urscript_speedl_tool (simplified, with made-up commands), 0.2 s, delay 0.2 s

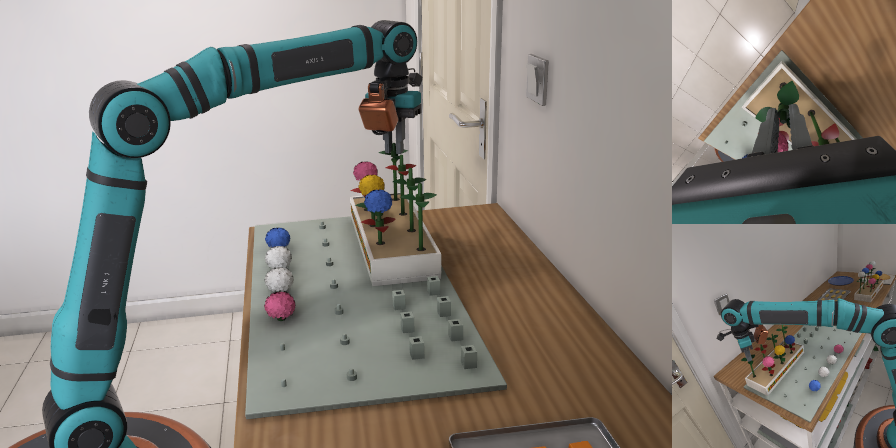R 101 412 1391, 0 100 0, 89 1 -46, 15. Camera 595, -3 39 92, 100 7 0

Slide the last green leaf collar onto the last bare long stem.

speedl(in_tool([0.000, 0.000, 0.000, 0.00, 0.00, 0.00]), a=5)
rq_move(231)
